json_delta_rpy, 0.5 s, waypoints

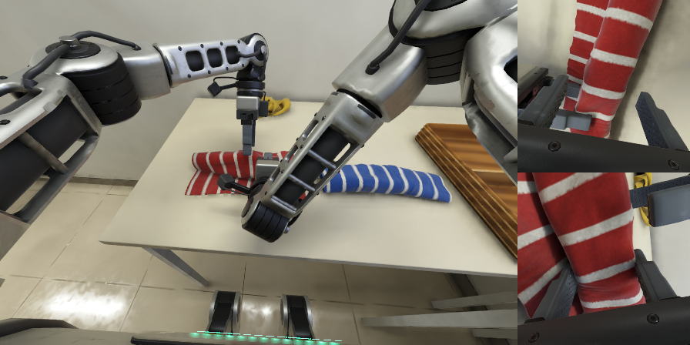R 433 -5 44, 90 -2 -43, 43 -1 90, 60. L 474 46 86, -43 2 -90, 90 -3 -43, 76. Base. Head 3 49. Camera 118 4 385, 66 3 -75, 5 -100 0

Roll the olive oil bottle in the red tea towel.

{"right": {"position": {"x": -0.1, "y": 0.1, "z": 0.5}, "rotation": {"roll": 0.1, "pitch": -0.1, "yaw": 0.0}, "grip": 0.45}, "left": {"position": {"x": -16.8, "y": -1.7, "z": -31.9}, "rotation": {"roll": -0.1, "pitch": 0.2, "yaw": 0.0}}, "base": {"forward": 0.1, "left": 0.0, "turn_left": 0.0}, "head": {"pan": 0.1, "tilt": 0.0}}
